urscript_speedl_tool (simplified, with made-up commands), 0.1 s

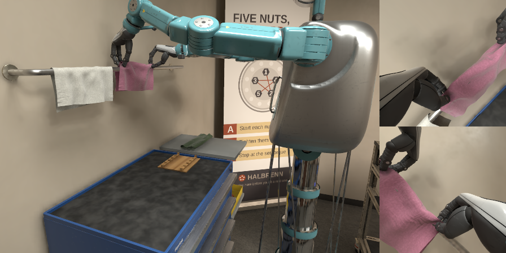R -174 2 1188, -65 72 25, -68 -69 25, 0, tips 15 39 122, 21 53 124, 4 55 125. L -265 -2 1013, -6 100 3, 88 7 -48, 0, tips 16 -40 123, 21 -55 125, 4 -54 124. Base. Camera 1439, 0 24 97, 100 1 0

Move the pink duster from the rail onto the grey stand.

right: speedl(in_tool([0.000, 0.007, -0.011, 0.00, 0.00, 0.00]), a=5)
right: rq_move(255)
right: set_thumb([0.000, 0.000, 0.000])
right: set_index([0.000, 0.000, 0.000])
right: set_middle([0.000, 0.000, 0.000])
left: speedl(in_tool([0.005, -0.009, -0.005, 0.00, 0.00, 0.00]), a=5)
left: rq_move(254)
left: set_thumb([0.000, 0.000, 0.000])
left: set_index([0.000, 0.000, 0.000])
left: set_middle([0.000, 0.000, 0.000])
set_base([0.000, 0.000, 0.00])
